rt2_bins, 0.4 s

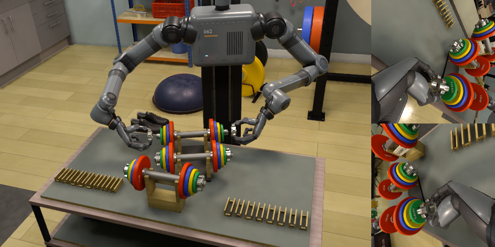R 432 -335 856, -20 96 -18, 66 0 -76, 36, tips 16 19 123, 26 69 124, 6 74 124, -14 42 57. L 417 29 856, -11 -97 -19, -65 -7 76, 36, tips 16 -19 123, 26 -69 125, 6 -74 125, -14 -43 56. Base. Camera 1735 -97 1727, -85 -5 -53, -2 100 -6

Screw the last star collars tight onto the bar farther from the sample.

0 128 139 126 130 129 126 198 128 128 128 128 128 128 128 128 128 128 128 128 129 117 126 128 128 128 198 128 128 128 128 128 128 128 128 128 128 128 128 128 128 128
